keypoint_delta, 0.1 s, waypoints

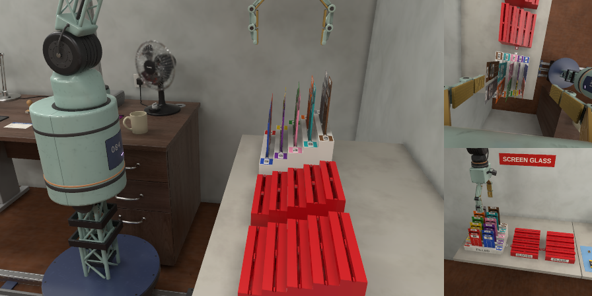R 191 152 1074, 1 100 0, -99 1 17, 176. Base. Camera 535, 0 40 91, 100 0 0

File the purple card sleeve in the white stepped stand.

done
